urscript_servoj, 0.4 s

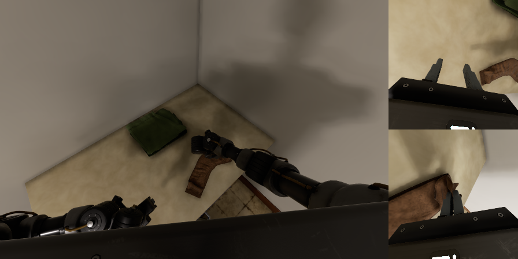R joints 34 3 -58 53 -34 -103 71, 500 -212 846, 10 -73 -68, 9 -67 74, 4. L joints 18 41 -83 130 -25 -89 145, 255 179 911, 38 0 -93, 53 -82 22, 51. Torso joints 944. Base. Head -5 55. Camera 122 -6 1629, 57 -5 -82, -9 -100 0
servoj([0.5854, 0.0560, -1.0064, 0.9225, -0.5900, -1.8025, 1.2367]) # right
rq_move(246) # right
servoj([0.3165, 0.7074, -1.4553, 2.2731, -0.4363, -1.5593, 2.5348]) # left
rq_move(138) # left
set_torso([0.944])
set_base([0.000, 0.000, 0.0000])
set_head([-0.0892, 0.9608])

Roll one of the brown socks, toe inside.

servoj([0.6179, 0.0012, -1.0956, 0.7999, -0.5465, -1.7922, 1.2535]) # right
rq_move(241) # right
servoj([0.3156, 0.7061, -1.4548, 2.2730, -0.4353, -1.5608, 2.5332]) # left
set_base([0.000, 0.000, -0.0001])
